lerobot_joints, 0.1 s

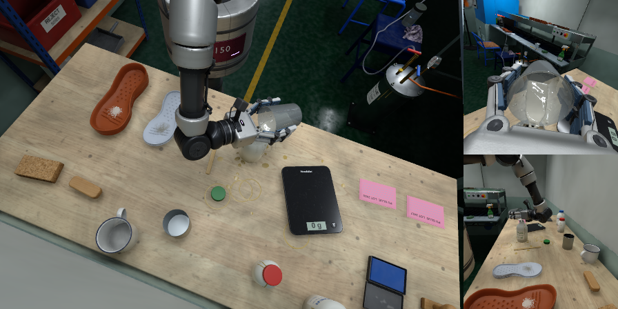R joints 28 71 82 62 93 24, 501 7 1094, 2 99 -16, 100 -2 0, 81. Torso joints 245. Camera 746 -308 1650, -32 24 -92, 41 91 9
{"j1.pos": 27.8, "j2.pos": 70.9, "j3.pos": 82.1, "j4.pos": 61.8, "j5.pos": 93.3, "j6.pos": 23.8, "grip.pos": 67, "t1.pos": 244.8}

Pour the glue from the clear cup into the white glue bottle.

{"j1.pos": 28.0, "j2.pos": 71.3, "j3.pos": 81.7, "j4.pos": 62.0, "j5.pos": 94.2, "j6.pos": 23.9, "grip.pos": 66, "t1.pos": 244.9}
